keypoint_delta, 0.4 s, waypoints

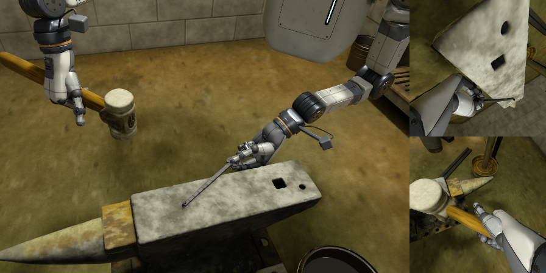R -220 438 510, 47 84 26, -42 47 -77, 0, tips 63 97 78, 21 32 76, 5 30 63, -11 29 57, -27 33 62. L 105 540 451, -91 -4 -41, 2 -100 5, 0, tips 14 -40 124, 24 -53 125, 6 -53 125, -10 -43 56, -22 -41 51. Camera 539, 4 71 70, 100 -6 0

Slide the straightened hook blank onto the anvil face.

R475489514506498496506498496t501499502i500498490m500503494r499503493l500501496 L501498500500496500500505500t503483493i498509496m500509496r500500500l500500500
